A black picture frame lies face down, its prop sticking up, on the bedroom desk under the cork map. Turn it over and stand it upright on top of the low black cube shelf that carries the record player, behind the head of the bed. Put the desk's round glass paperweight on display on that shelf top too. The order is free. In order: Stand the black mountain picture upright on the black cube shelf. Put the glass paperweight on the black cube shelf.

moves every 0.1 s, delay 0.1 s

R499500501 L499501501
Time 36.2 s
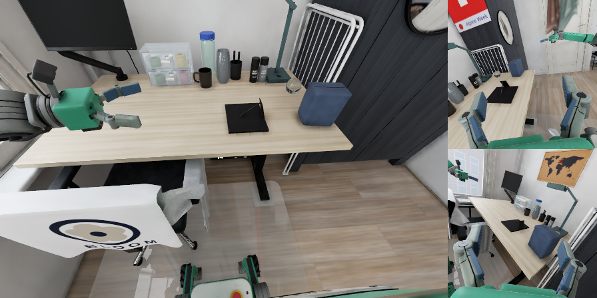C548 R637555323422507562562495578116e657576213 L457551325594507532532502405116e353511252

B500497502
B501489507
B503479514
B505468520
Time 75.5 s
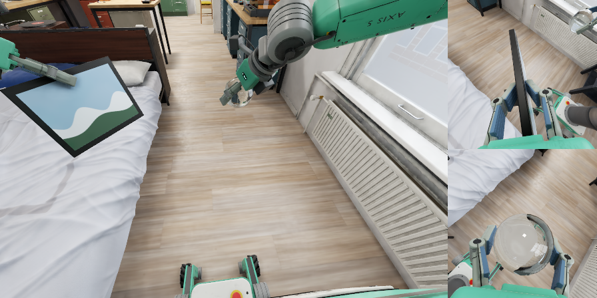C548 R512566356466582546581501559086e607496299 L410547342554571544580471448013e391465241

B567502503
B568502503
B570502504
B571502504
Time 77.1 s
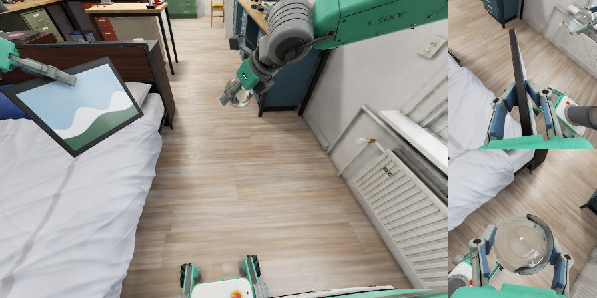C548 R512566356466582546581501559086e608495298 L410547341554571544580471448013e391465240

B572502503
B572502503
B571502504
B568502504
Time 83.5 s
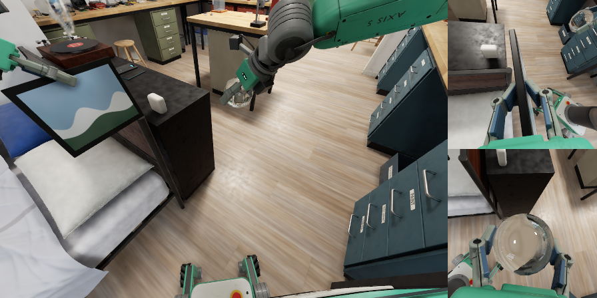C548 R512566356466582546581501559086e606496298 L410548342554571545580471448013e388465243

B559456539
B558456539
B557457538
B556458537
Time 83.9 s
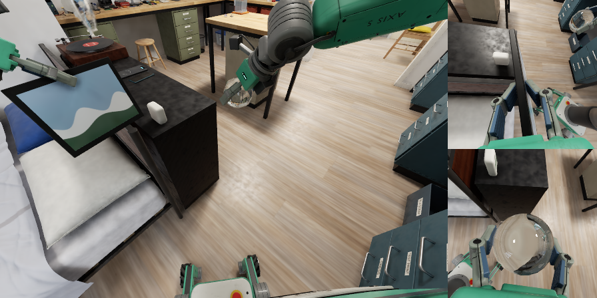C548 R512566356466582546581501559086e606496298 L410548341554571544580471448013e389465243

B555458536
B554459536
B553460535
B551461534
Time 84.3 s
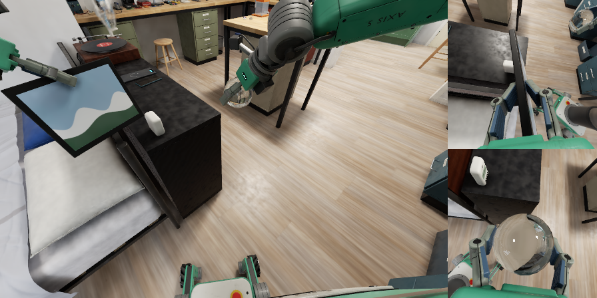C548 R512566356466582546581501559086e606496298 L410548341554571544580471448013e389465243

B549462533
B547464531
B545466530
B543467529
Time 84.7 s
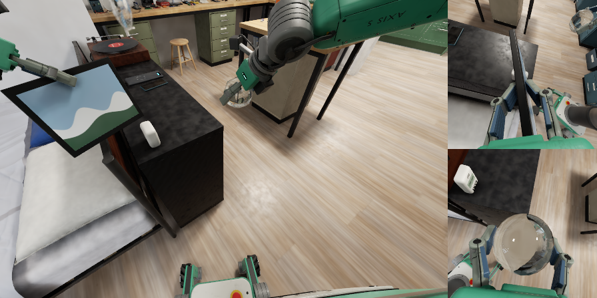C548 R512566356466582546581501559086e606496299 L410548341554571544580471448013e389465243

B541468527
B539470526
B537472524
B534474523
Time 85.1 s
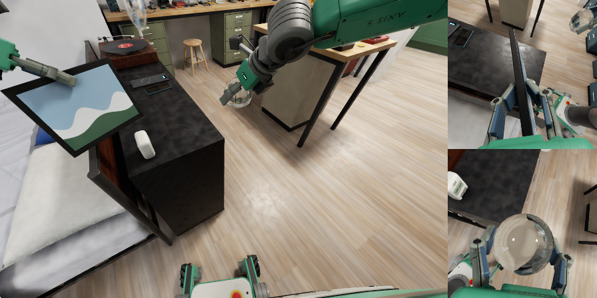C548 R512566356466582546581501559086e606495302 L410548341554571544580471448013e390465244

B531476521
B528477519
B526479517
B523482516
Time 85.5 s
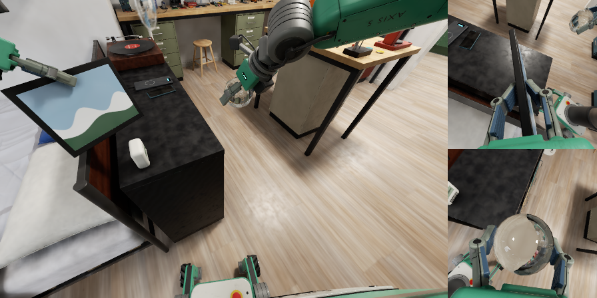C548 R512566356466582546581501559086e606495300 L410548341554571544580471448013e389465243

B520484514
B517486512
B514489509
B511491507
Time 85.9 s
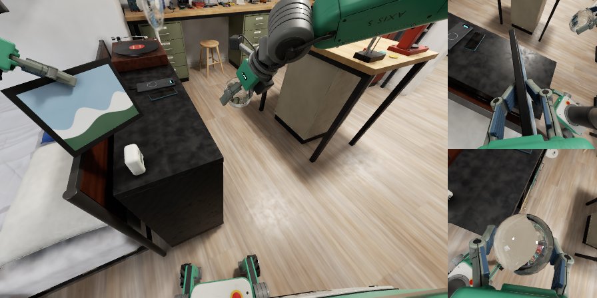C548 R512566356466582546581501559086e606495301 L410548341554571544580471448013e390465244

B509493506
B506496504
hold
hold
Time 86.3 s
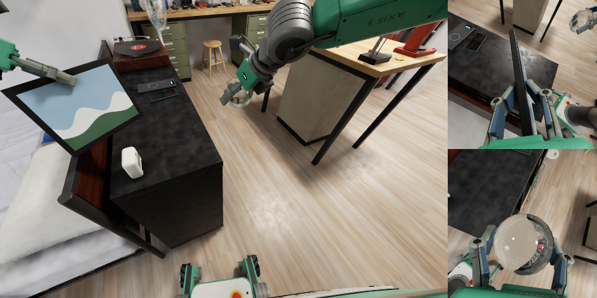C548 R512566356466582546581501559086e606495302 L410548341554571544580471448013e390465244

hold
hold
hold
hold
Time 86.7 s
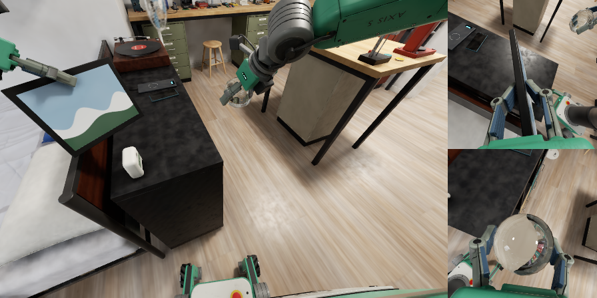C548 R512566356466582546581500559086e607495303 L410548342554571544580471448013e391465244

hold
R496499500500499500500 L503498503500497500500
R489502503500498500500 L504499510500493500500
R479505508500497500500 L506500520500488500500
R471508511500496500500 L509500527500484500500
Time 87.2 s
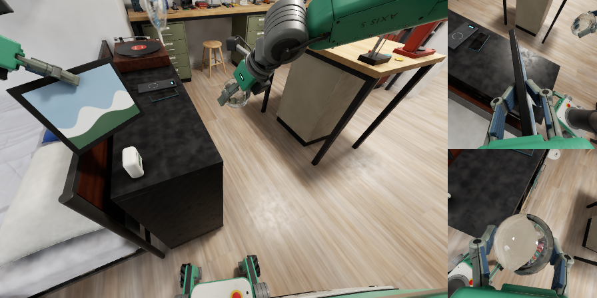C548 R511566357466582545580500560086e604496304 L410548343553571546582471451013e392465246

R463511514501495501500 L511501534500479500500
R458513516501494501500 L512500539500475500500
R456514517501493500500 L513500542500475500500
R457515517501493500500 L512501541500475500500
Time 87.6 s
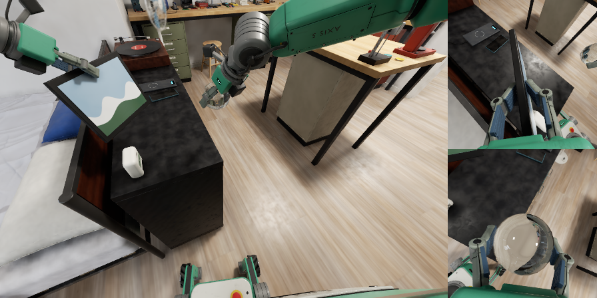C548 R494573364462582542575501566086e590502311 L415550359536571561593471480013e403464254

R460517515500494501500 L512503539501476500500
R465520513500495501500 L512506537501478501500
R471524511501497501500 L511513532501483500500
R477528508501498501500 L510520527501488500500
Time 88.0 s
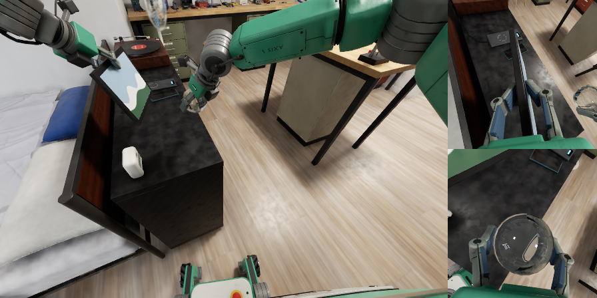C548 R477581370459583538569501572086e572513316 L419552375515571569595471510013e424468268

R482532506 L507528521500493500500
R486534505 L506533517
R489532503 L504534513
R491528502 L503530510501500500500
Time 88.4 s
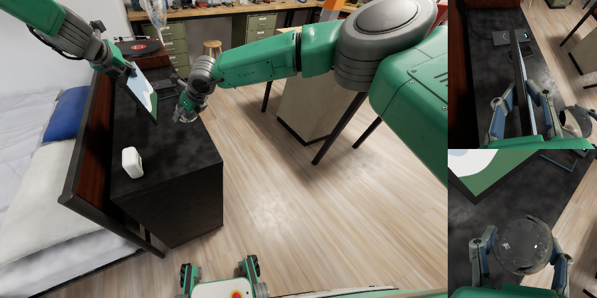C548 R466597375458582538567501574086e561525318 L422566388504572570592471525013e431478280

R495521501 L503523506
R498515499 L502518503
R500509498 L501512500
R502506498 L501507498
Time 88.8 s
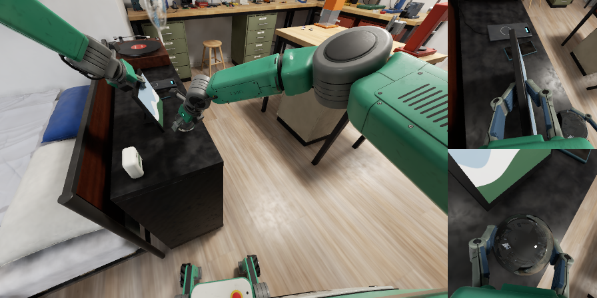C548 R463609376458582538567501574086e556533318 L424578392504571570592471525013e425486286

R502502498 L502503498
R502500498 L501504497
hold
hold
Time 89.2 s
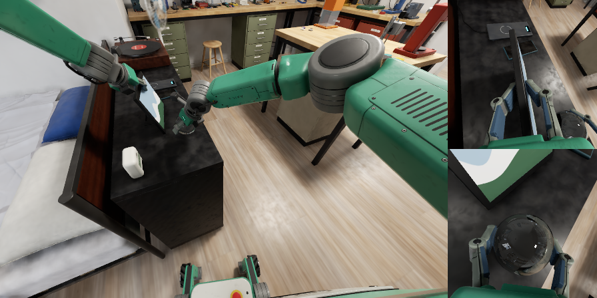C548 R463612376457582538568501574086e556535318 L423580393504571571592471524013e422488287

R501501499500500500514 L501504498499500500516
hold
hold
L501502498
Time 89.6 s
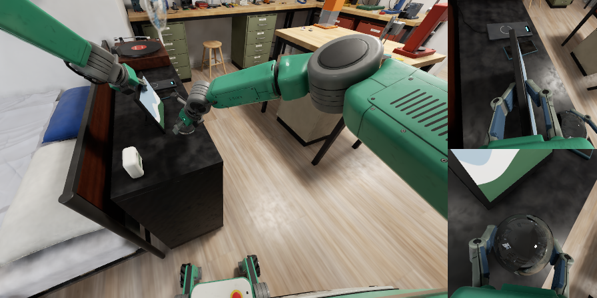C548 R463612377457582539567500574086e555535319 L423580393504571570592471525017e422488288

hold
hold
R502495497500500500510 L501497497500500500517
R504492496 L500494495
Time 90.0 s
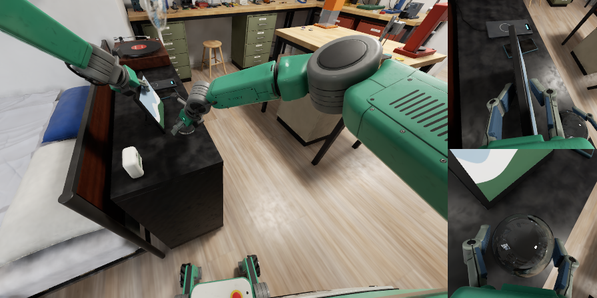C548 R463612377458582538567501574100e555535318 L424581392504571570592471525029e422488288

R507487493500500500507 L500490490
R511480490 L500486485
R514473487 L500481480500500500540
R517466484 L500479474500500500540
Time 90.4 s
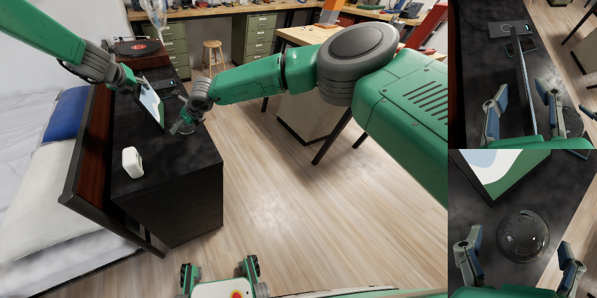C548 R465609375458582538568501574116e559530318 L423579389504571570592471525046e421484284

R520461482 L499478469500500500540
R522457480 L499479464500500500532
R522458480 L500482463
R521462481 L499486465
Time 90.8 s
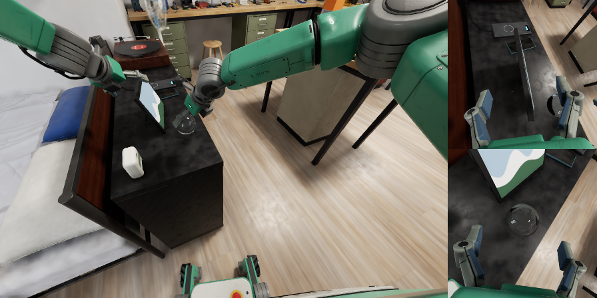C548 R473591367458582539568500574116e570515317 L423569376504571570592471525112e413474273

R516470485 L499489471
R511479490 L500492480e498492488
R507488495 L501496488e503496495
R503494498 Le504499501
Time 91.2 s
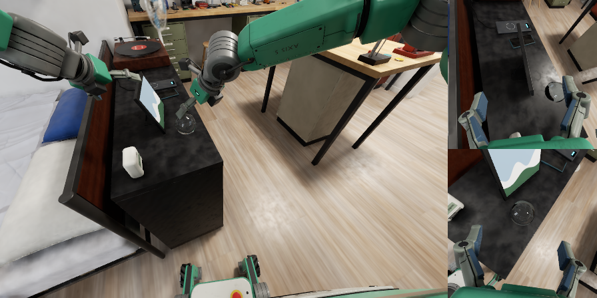C548 R480579361458582539568500574116e579506314 L422564365504571571592471525115e406468264

hold
R501499499
hold
hold
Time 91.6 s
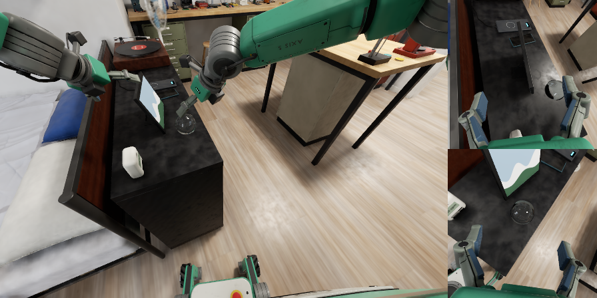C548 R481577360458582538567501574116e580505314 L422564363504571570592471525115e407468263

L501497499
R502497499 L501496500
hold
hold
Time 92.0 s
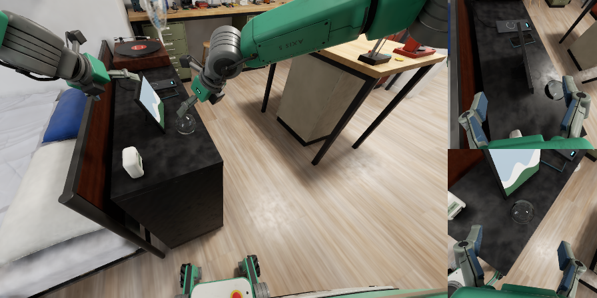C548 R481577360458582538568501574116e580505314 L422564363504571570592471525115e408468263

hold
L501498499
hold
hold
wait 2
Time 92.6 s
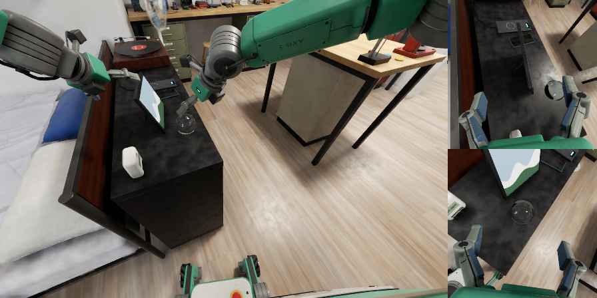C548 R481577360458582538568501574116e580505314 L422563363504571570592471525116e408467263

hold
hold
hold
hold
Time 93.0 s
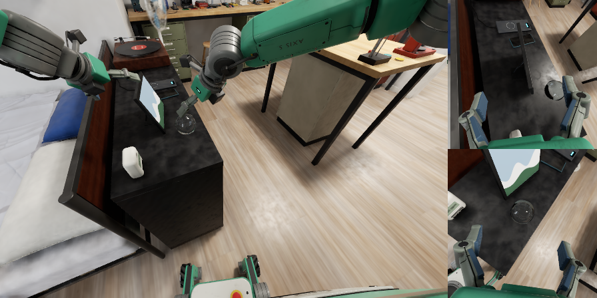C548 R481577360458582538568501574116e580505314 L422563363504571570592471525115e408467263

hold
hold
hold
hold
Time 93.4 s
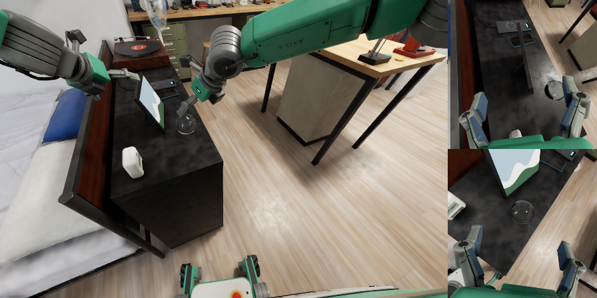C548 R481577360458582538568501574116e580505314 L422563363504571570592471525115e408467263

done
